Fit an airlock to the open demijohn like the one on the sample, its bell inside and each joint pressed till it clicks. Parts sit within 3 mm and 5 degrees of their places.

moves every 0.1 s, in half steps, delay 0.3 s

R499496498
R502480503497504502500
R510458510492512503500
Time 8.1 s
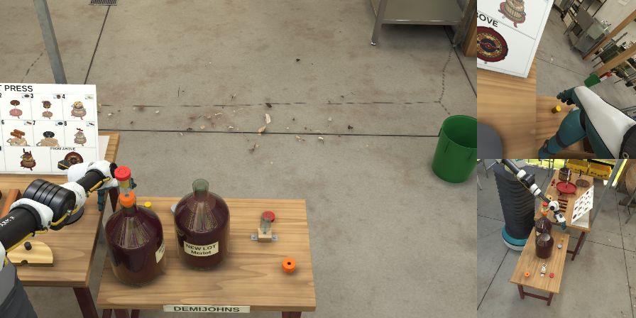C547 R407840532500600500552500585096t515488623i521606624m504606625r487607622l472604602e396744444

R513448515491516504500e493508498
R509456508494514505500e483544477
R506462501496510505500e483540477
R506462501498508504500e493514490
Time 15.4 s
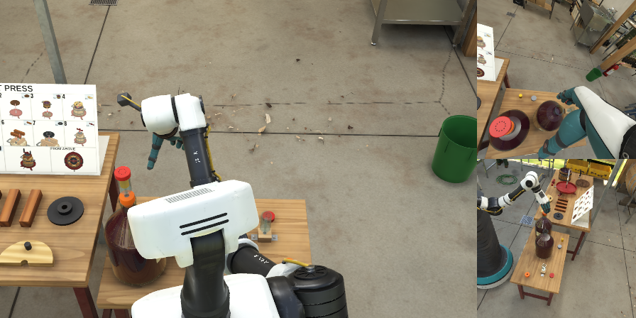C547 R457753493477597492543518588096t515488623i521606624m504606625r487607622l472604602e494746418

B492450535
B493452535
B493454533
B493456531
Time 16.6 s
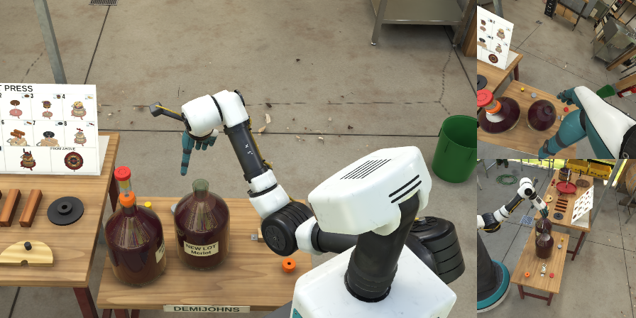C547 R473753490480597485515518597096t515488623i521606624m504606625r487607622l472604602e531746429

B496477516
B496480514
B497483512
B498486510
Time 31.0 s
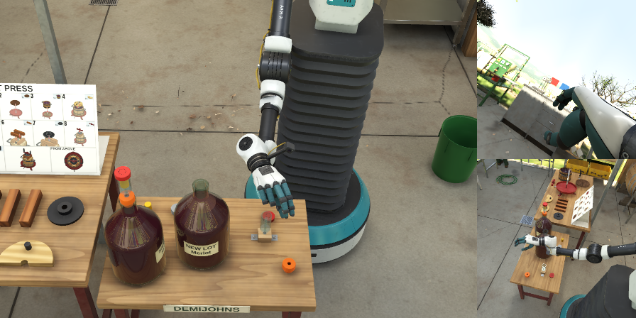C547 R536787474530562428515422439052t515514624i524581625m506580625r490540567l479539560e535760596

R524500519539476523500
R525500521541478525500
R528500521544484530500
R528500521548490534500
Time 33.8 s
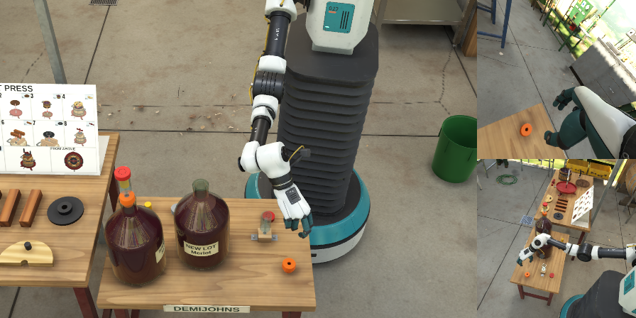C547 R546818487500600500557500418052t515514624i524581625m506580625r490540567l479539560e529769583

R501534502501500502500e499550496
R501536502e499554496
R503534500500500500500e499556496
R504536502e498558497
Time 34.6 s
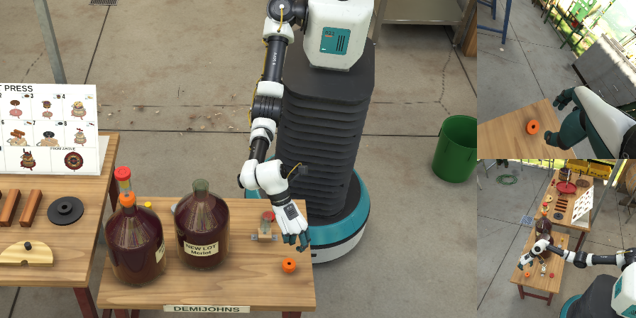C547 R546835487500600501557501418052t515514624i524581625m506580625r490540567l479539560e529793583

R503494500498500501500e499504498
R503492500
hold
hold
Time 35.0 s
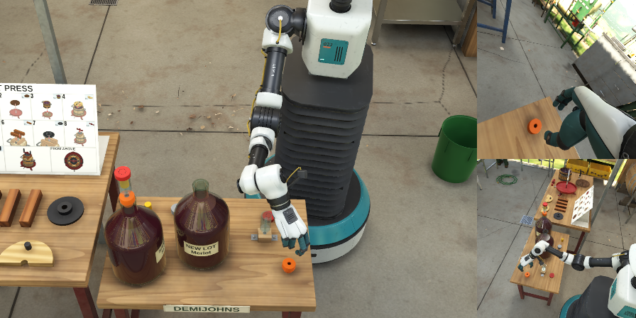C547 R546837486500600500557500418052t515514624i524581625m506580625r490540567l479539560e529803582

R501524502
R501548502
R501570502
R501578502
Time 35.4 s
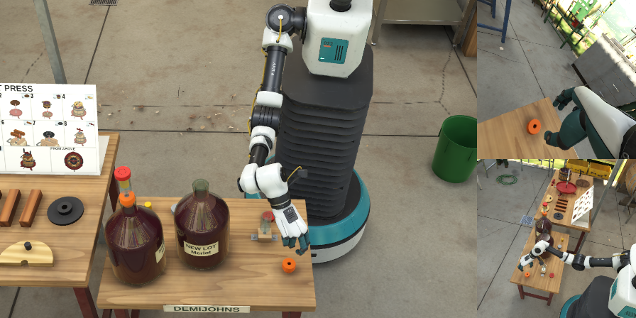C547 R546838486500600500557500418052t515514624i524581625m506580625r490540567l479539560e529803582

R502572503
R502556503499500498500
R504536502
R501520502
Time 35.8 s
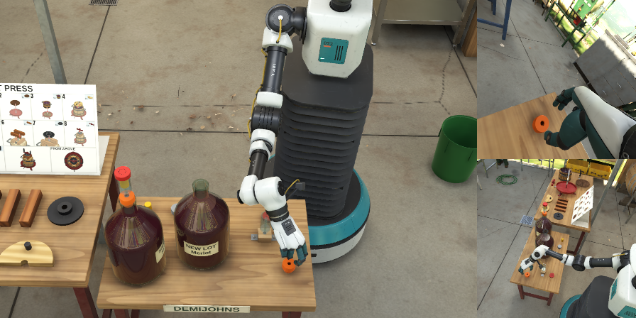C547 R546853487500600500557500418052t515514624i524581625m506580625r490540567l479539560e529804583

R501506502
hold
hold
hold
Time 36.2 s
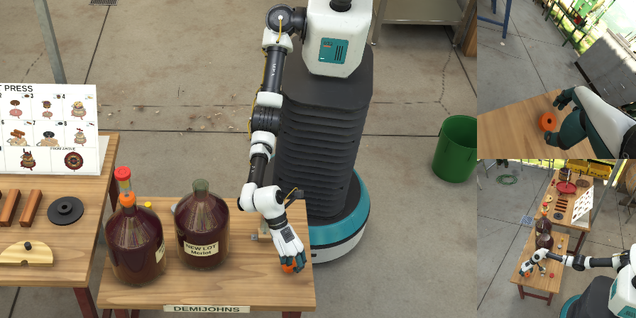C547 R546860486501600500557500418052t515514624i524581625m506580625r490540567l479539560e529804583

R500508503501500502500
R500518503t500505500i500495500m500495500
R500522503
R501520502t500505500i500495500m500495500
R501512502t500504500i500495500m500495500
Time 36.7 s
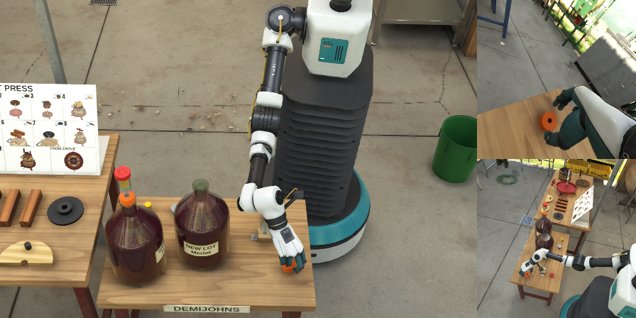C547 R546861487500600500557500418052t515514624i524581625m506580625r490540567l479539560e529803583

Rt500504500i500495500m500495500
R502496503i500495500m500495500
Rt500499500i500498500m500495500
Rt500508499i500497499m500497499r500500499l500500499
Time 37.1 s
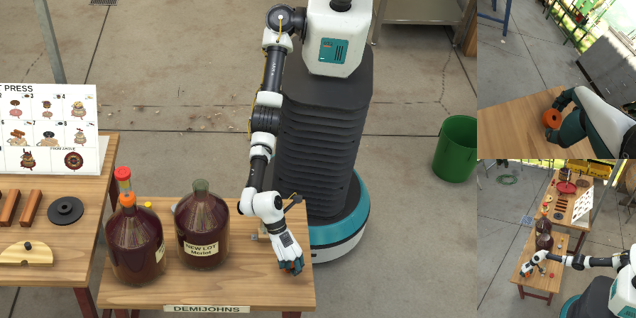C547 R546866487500600501557500418041t515519624i524575625m506574625r490540567l479539560e529802582

Rt502526493i499489497m499490496r500500497l500500497
Rt504542485i498481495m499483493
Rt505543483i497479494m499481492r500500497l501500497
R501492502t505542482i497477493m500479491r500500497l501501497
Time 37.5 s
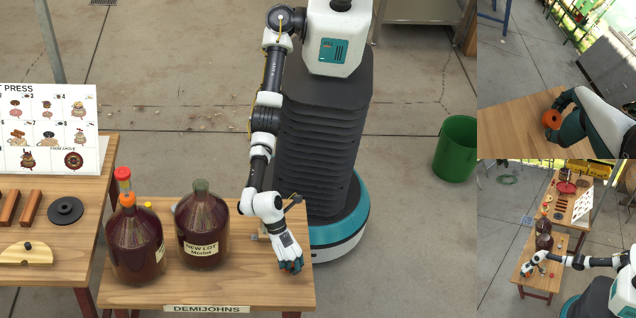C547 R546866487500600500557500418037t515519624i524571625m506570625r490540566l479539560e529802582

R500468503i497476492m500478491r500500497
R495440504r500500497l500500498
R482418506500500503500r500500497l500500498
R468408511
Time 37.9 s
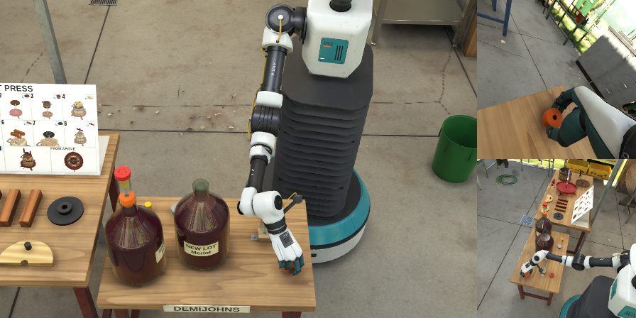C547 R546866487500600500557500418033t515523624i524571625m505570625r490540563l479539556e529802582

R456404515501502502500r500501497l500501498
R451408518501502502500
R447410519
R445412520r500501499l500501499
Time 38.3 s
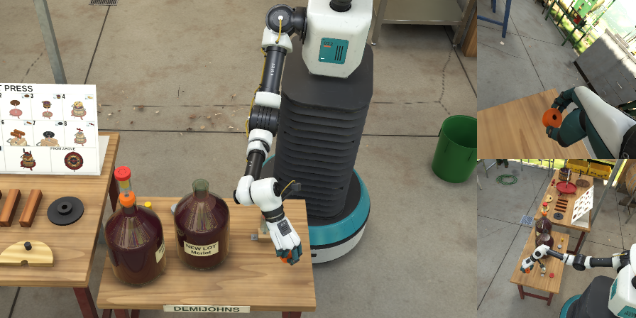C547 R542850488499600500557501418033t516523624i524571625m506571625r490540559l479540553e527805584

R445412520
R447412519
R447410516r499501499
R447410516
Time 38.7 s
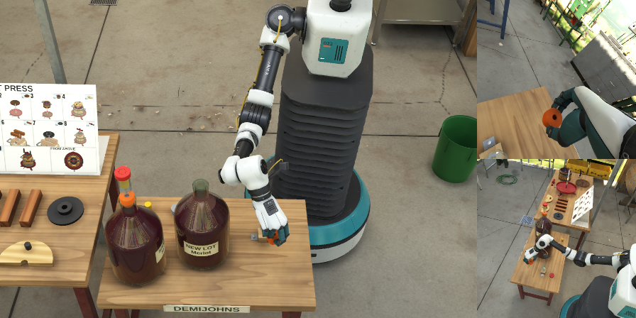C547 R530832491498600500556501417033t516523624i524571625m506571625r490541557l478541552e519803585

R445410516
R443412517500498500500
R443416517
R440418517500498500500
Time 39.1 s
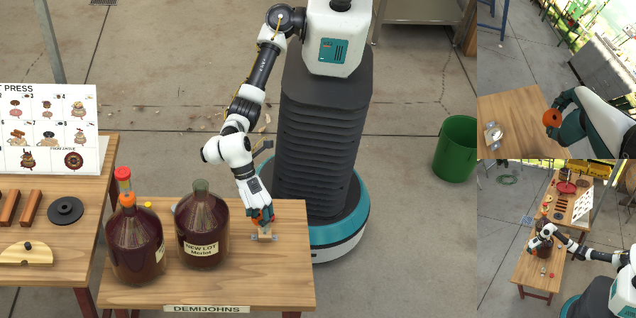C547 R518813495498600500556501417033t516523624i524571625m506571625r490542556l478542551e510796584

R434422519
R429426522
R423438524
R419452525
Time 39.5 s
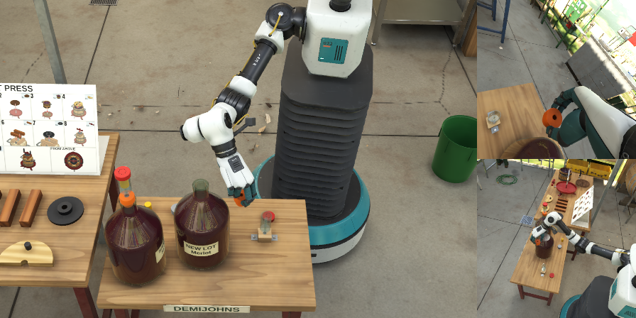C547 R505795498499600500557501418033t516523624i524571625m506571625r490542556l478542551e500786582

R423476524
R435498520
R462514513
R488516507
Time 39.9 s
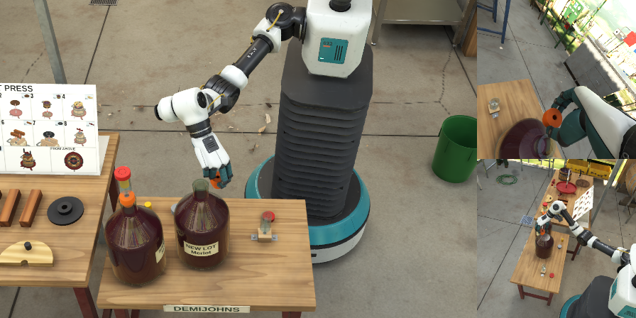C547 R488783502499600500557501418033t516523624i524571625m506571625r490542556l478542551e491775583

R502510503501500502500
hold
hold
hold
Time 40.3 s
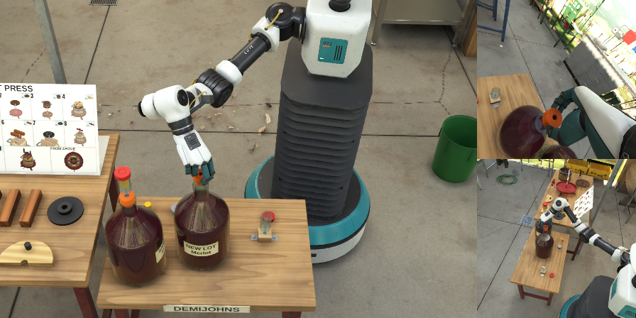C547 R478785505499600500557501418033t516523624i524571625m506571625r490542556l478542551e487773586

hold
R501498504499500498500
R498502507499500496500
R498504507
R501504504
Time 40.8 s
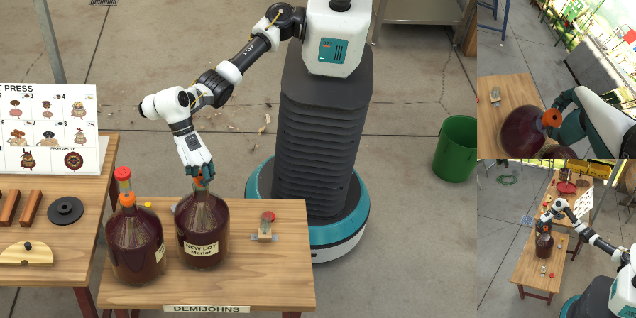C547 R478785505498600501557502418033t516523624i524571625m506571625r490542556l478542551e487773586

R504508502
R504512502
R504514502
R501514502
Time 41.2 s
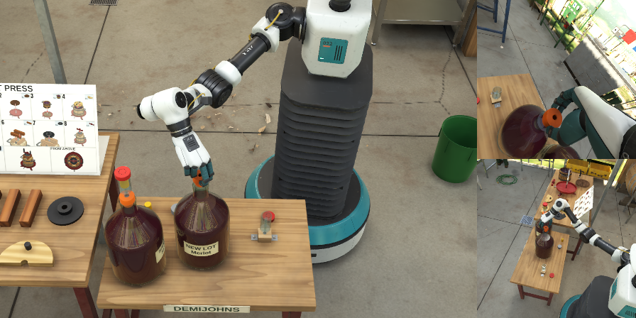C547 R478787506500600500557500418033t516523624i524571625m506571625r490542556l478542551e486774587

R501518502
R502522503
R503522500
R501528502
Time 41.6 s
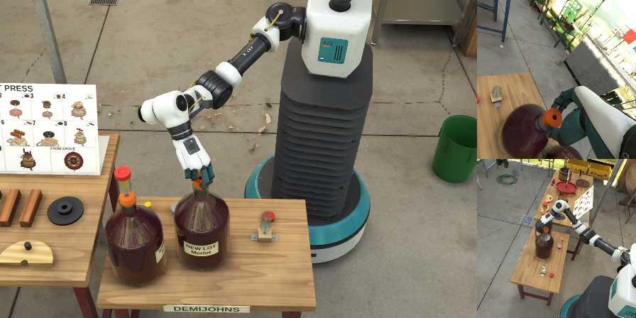C547 R478789506500600500557500418033t515523624i524571625m506570625r490542556l478542551e486776588

R501534502
R501534502
R502532503t505542481i497478493r500501499
R501532502
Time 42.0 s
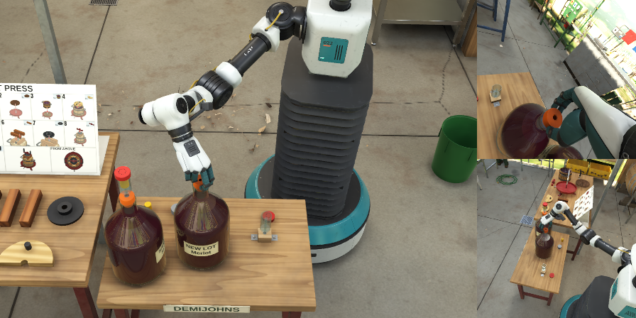C547 R478792506500600499557499418033t515523624i524571625m506570625r490542556l478542551e487777589

R501532502
hold
R501530502
R501522502
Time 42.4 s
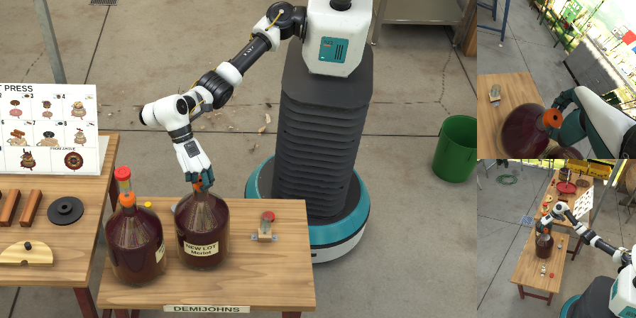C547 R478793506500600498557499418032t515523623i525570625m506570624r490543556l478542551e487778589

R501512502
R501504502
R502496503
R502492503
R502492503
hold
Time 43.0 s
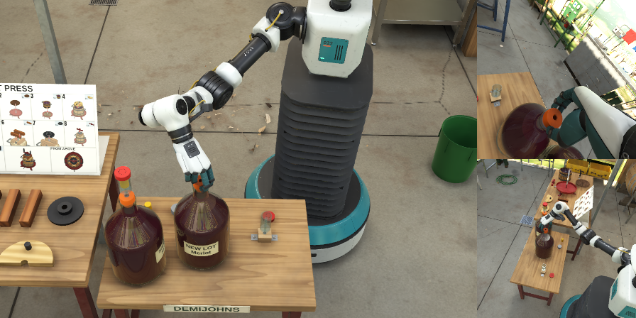C547 R478792506500600500557500418033t516523624i525570625m506570625r490543556l478542551e487777588

hold
R502494503t502523494i498488498m500489497
R502496503t500499500i500499500m500499500
Rt500498500i500502500m500502500
R502498503500500500500t500496500i500504500m500504500
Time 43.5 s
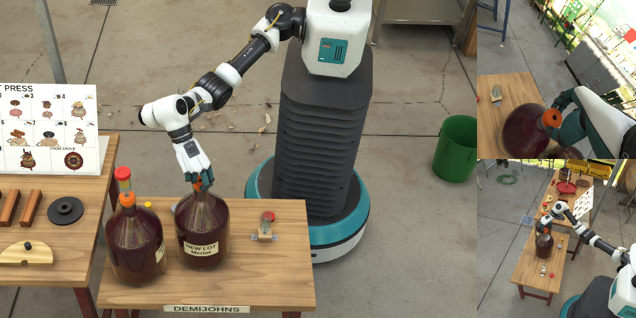C547 R478792506500600500557500418033t516523624i525571625m506570625r490543556l478542551e487777589

Rt500491500i500509500m500509500r500499502l500499502
Ri499510500m500509500r500498506l500500503
Rt500495501i499505500m500505500r500499504l500499504
R506494501t500502500i499497500m500498500r500499503
R511472502501500502500r500499505l501498504
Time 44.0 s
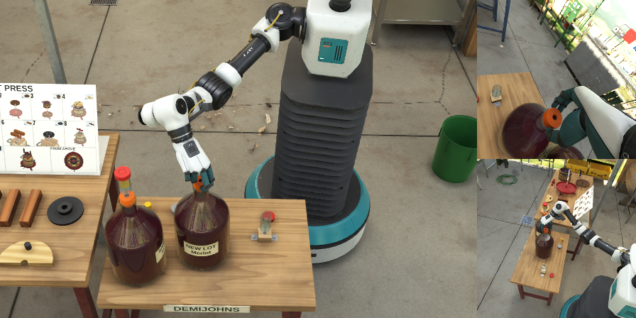C547 R478792506501600500557500418043t515518624i525576625m506575625r490542556l478542552e486777589

R522454506504502502500
R552474516510504503500i500499500r500500504l501499503
R581510522512508503500
R593540521511510505500l500500501
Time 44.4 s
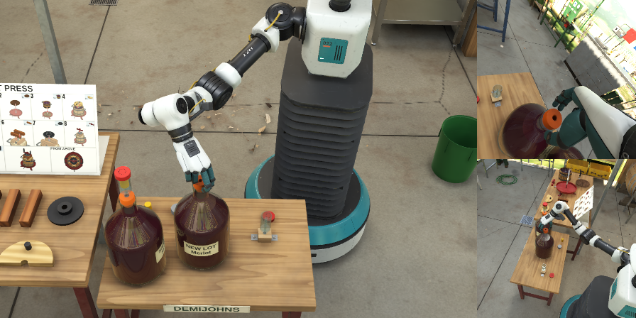C547 R478790506500600501557500418049t516515624i524578625m506578625r490540562l478540556e487777588

R588550522508512507500r500500501
R581560522505512504500
R577564523501510502500
R573570521500508500500
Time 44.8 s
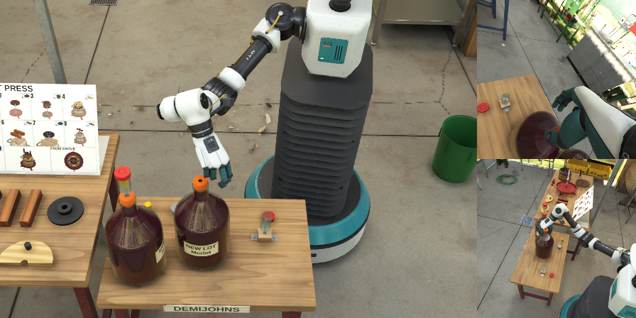C547 R492791510498600507553508415047t516516624i524577625m506577625r490540565l479539559e491784588

R569570519500508500500
R567576517497506500500
R565578514493506498500
R560582511490506497500
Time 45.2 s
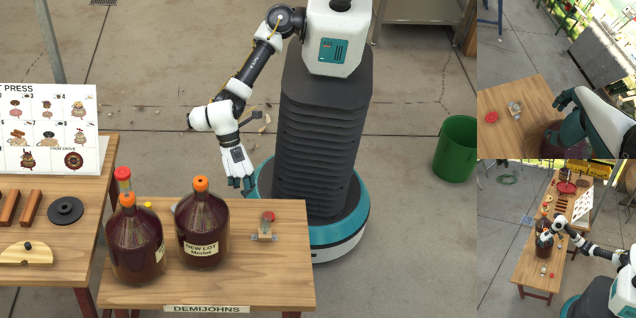C547 R509805515496599510546510412047t516516624i524577625m506577625r490540566l478539559e499799593

R552580506489506495500
R540578503489506495500
R527570503492504496500
R514548502
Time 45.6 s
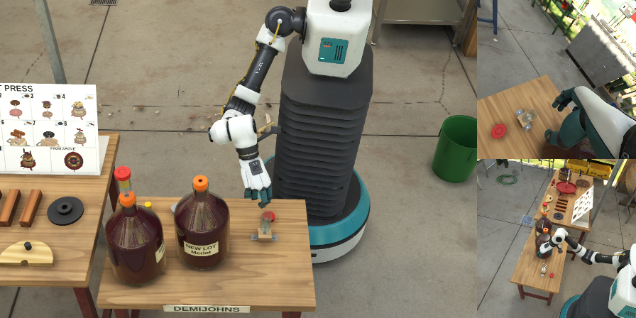C547 R522823517497600506541506409047t516516624i524577625m506577625r490540566l478539559e508813602

R506528501
R503510500498500501500
hold
hold
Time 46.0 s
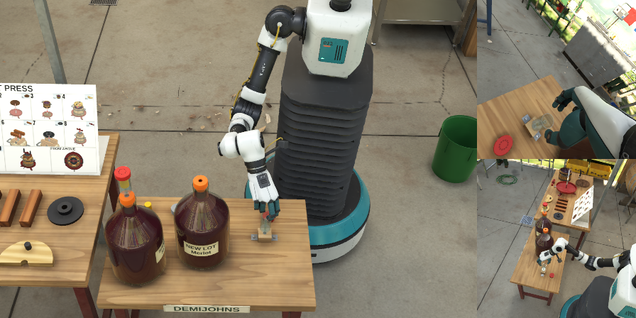C547 R528838518501600500539500408046t516516624i524577625m506577625r490540566l478539559e514820611

hold
R500506500
R500514500
R501518502
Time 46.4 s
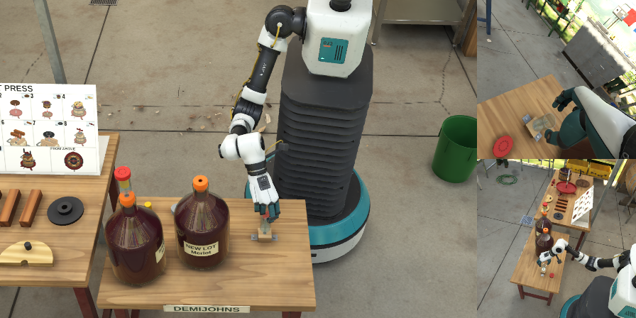C547 R529840518500600500539500408046t516516624i524577625m506577625r490540566l478539559e515821611

R501518502
R501518502
R501518502t499504501i500495500m500495500
R501516502
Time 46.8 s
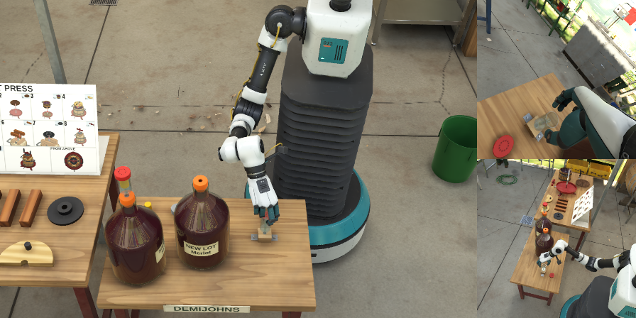C547 R528843517500600500539500408046t516516624i524577625m506577625r490540566l478539559e515821612

R501514502t500505500i500495500m500495500
R503508500t500505500i500495500m500495500
Rt500505500i500495500m500495500
Rt500504500i500495500m500495500
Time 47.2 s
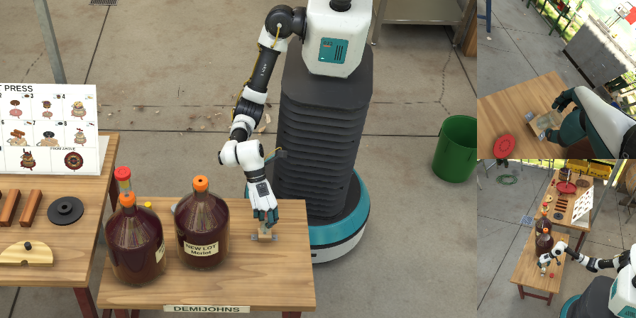C547 R528848518500600500539500408039t515519625i524573625m506573625r490540566l478539559e516822614

R501496502t500500499i500494500m500495500
Rt501508498i499496499m500497499
Rt502524493i498490497m500491496r500500497l501500498
Rt504538486i498485494m500485493
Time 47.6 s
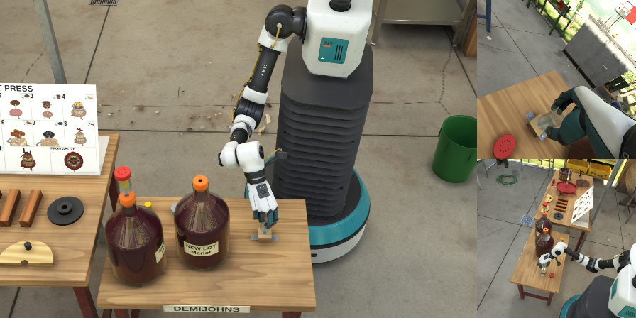C547 R528849517500600500539500408031t515522625i524568626m506568626r490540566l478539559e516822614

Rt504540484i498482493m499483492r500500497l501501497
R501494502i498480493m499482492r500500497
R501478502r500500497l501500498
R503462500r500500497l500500498
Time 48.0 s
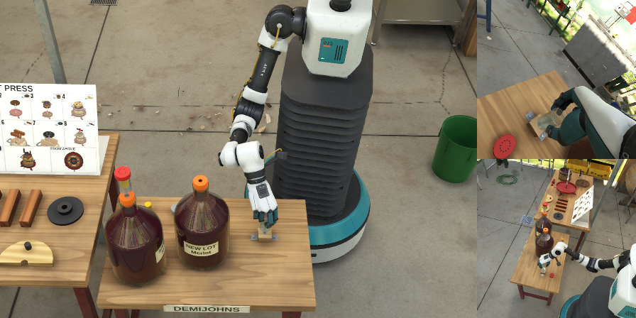C547 R528849517500600500539500408027t516525624i524567625m506567625r490540564l479539557e516822614

R502450499r500500497l500500498
R498440501
R490422497r500501497l500501498
R481406491500498500500
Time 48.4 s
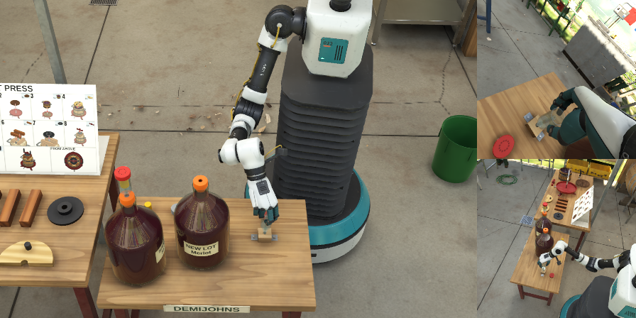C547 R528844517500600500539500408026t515526624i526567625m505567625r490540560l479540555e516822613

R472400489
R463400487r500501499l500501498
R459400488503498500500
R460402490
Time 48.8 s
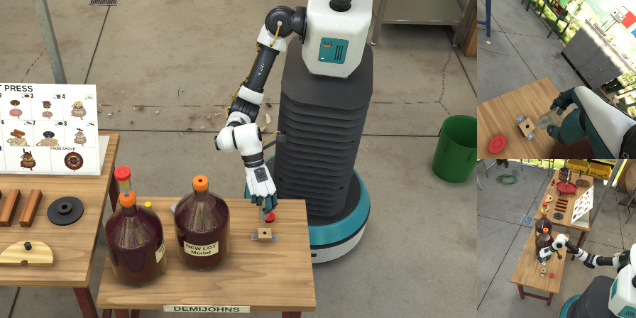C547 R525827516500600499539500408026t515526624i526567625m505567625r490541558l478541552e511817607

R458402491500500500500r500501499
R458402491
R457400489
R457402489
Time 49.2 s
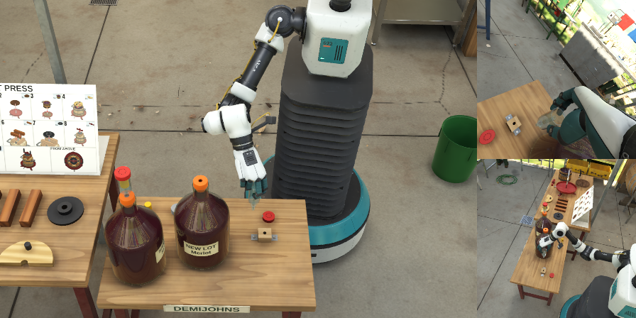C547 R516806513500600501540500408026t515526624i526567625m505567625r490542557l478542551e503806597

R459402488
R456402488
R452404488
R446412487
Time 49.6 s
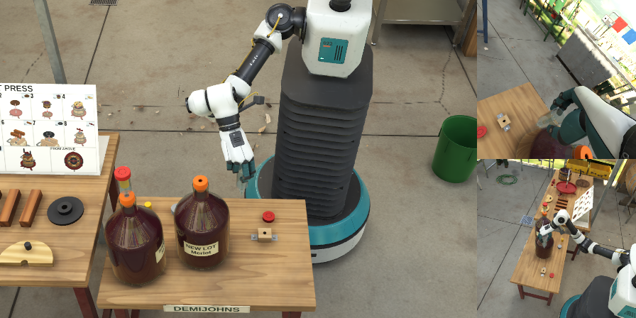C547 R506786511500600500540500408026t515526624i526567625m505567625r490542556l478542551e496792589

R435422489
R425438488
R424468491498502501500
R432498495
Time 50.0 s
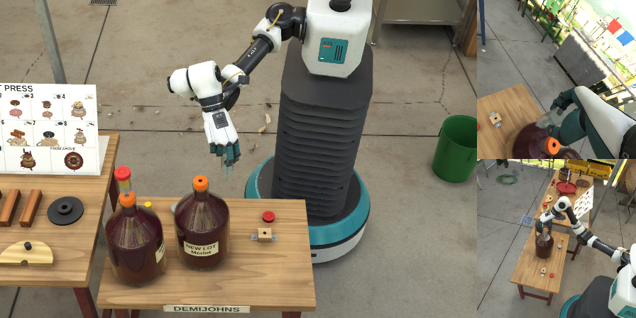C547 R495766507500600501540500408026t515526624i526567625m505567625r490542556l478542551e492775582

R459514498
R487516502t505537484i495480493r499501500
R501508502
R504500502
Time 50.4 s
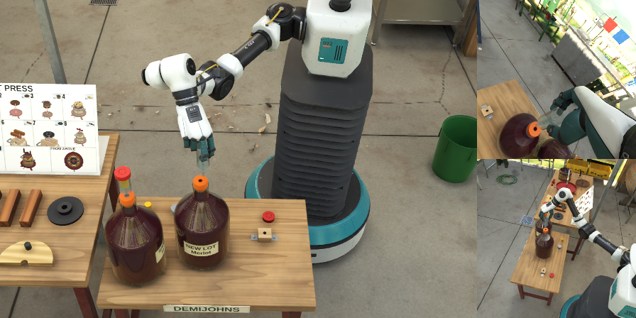C547 R479762505500600500539500408026t515526624i526567625m505567625r490542556l478542551e488762582

hold
R504498502
hold
hold
